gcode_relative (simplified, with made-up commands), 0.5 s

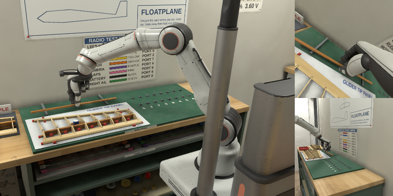R 688 369 48, 2 0 -100, 100 2 2, 6, tips 21 52 177, 34 79 178, 9 80 178, -14 58 83, -30 57 75. Camera -654 720 669, 80 -45 -40, -47 -88 4

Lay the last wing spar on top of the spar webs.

G91 G1 X-0.5 Y0.3 Z4.9 A0.0 B0.0 C0.0 S0.0
M100 (ring) -0.8 2.0 -2.3
M100 (little) -0.6 1.3 -1.5
